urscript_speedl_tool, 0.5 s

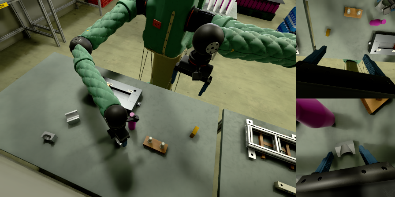R -75 712 295, 0 100 0, 64 0 -77, 77. L 199 438 412, 0 100 0, -88 0 48, 110. Base. Camera 763, 7 79 61, 100 -9 0

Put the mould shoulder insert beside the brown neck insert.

speedl(in_tool([0.001, 0.001, 0.019, 0.00, 0.00, 0.00]), a=5) # right
rq_move(77) # right
speedl(in_tool([0.000, 0.000, 0.000, 0.00, 0.00, 0.00]), a=5) # left
rq_move(0) # left
set_base([0.000, 0.000, 0.000])
